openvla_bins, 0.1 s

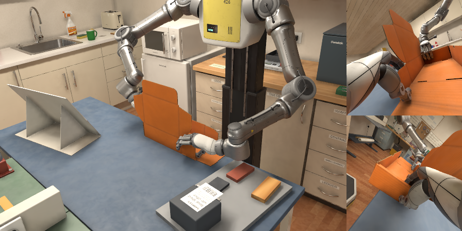R -101 49 1508, 22 93 30, 70 6 -71, 16, tips 17 38 132, 25 71 134, 7 71 136, -11 87 131. L 63 142 1303, -53 46 72, 78 60 19, 58, tips 13 -16 131, 25 -90 135, 7 -90 135, -11 -91 131. Base. Camera 1592, -6 -89 -45

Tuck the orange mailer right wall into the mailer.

128 127 128 121 132 121 1 128 128 128 128 128 128 128 128 128 128 127 128 128 128 128 128 128 128 174 128 128 128 128 128 128 128 128 128 128 128 128 128 128 128
